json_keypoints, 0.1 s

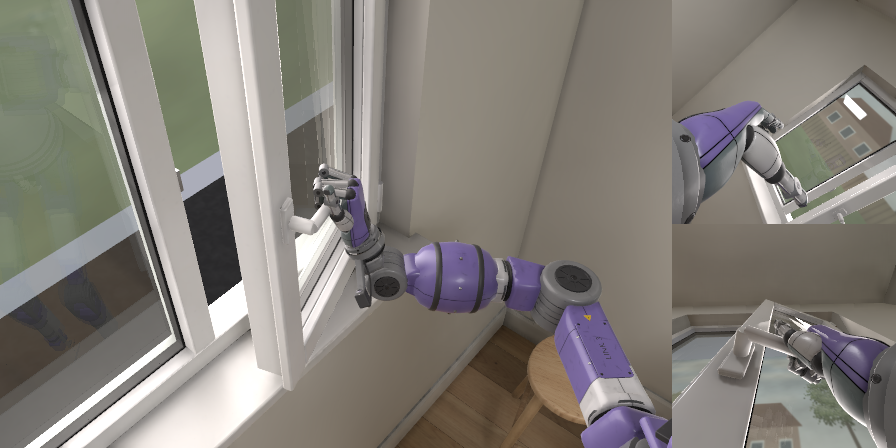R 471 -585 1422, 91 -19 38, -39 -6 92, 0, tips 65 96 79, 23 40 59, 5 42 53, -12 46 63. L 314 102 1526, 34 -94 -3, -94 -34 -2, 96, tips 15 12 123, 21 -106 124, 4 -106 125, -13 -107 122. Camera 442 152 2055, -3 -72 -70, -100 6 -2
{"right": {"points": [362.7, -563.1, 1376.4, 475.4, -584.9, 1412.7, 467.5, -586.0, 1431.0], "thumb": [64.6, 95.9, 78.8], "index": [22.7, 39.8, 58.8], "middle": [5.2, 42.2, 52.9], "ring": [-12.0, 46.1, 62.8]}, "left": {"points": [272.7, 214.9, 1529.2, 259.6, 82.3, 1524.9, 368.5, 122.3, 1526.9], "thumb": [15.0, 12.0, 123.1], "index": [21.1, -105.6, 124.2], "middle": [3.9, -106.2, 125.3], "ring": [-12.6, -106.9, 121.5]}}

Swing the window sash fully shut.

{"right": {"points": [359.6, -563.7, 1380.4, 472.2, -586.2, 1416.7, 464.2, -587.7, 1435.0], "thumb": [64.5, 95.9, 79.9], "index": [22.5, 40.6, 58.5], "middle": [5.6, 45.0, 53.4], "ring": [-12.0, 46.1, 59.8]}, "left": {"points": [272.0, 214.4, 1529.9, 258.9, 81.9, 1525.7, 367.8, 121.8, 1527.7]}}
